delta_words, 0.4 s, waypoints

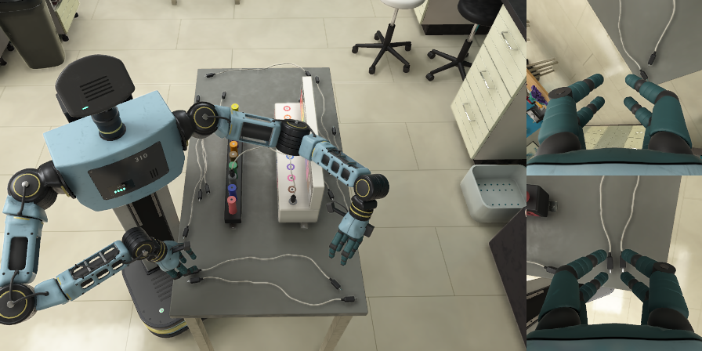R -232 1200 520, 46 88 12, 16 5 -99, 19, tips 19 -17 131, 19 18 131, -19 17 131, -19 -17 131. L 217 1073 494, -26 86 -44, 56 51 66, 28, tips 19 22 131, 19 -22 131, -19 -22 131, -19 22 131. Base. Camera 1306, 0 82 58, 100 0 0

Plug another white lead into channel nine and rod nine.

R left 6 down 26 away 13 tipnear 9 ccw 5 tipleft 28 open 1t500499500i500500500m500500500r500499500 L right 23 down 144 near 11 tipaway 21 cw 11 tipright 19 close 1t500500500i500499500m500500500r500500500 B500500500
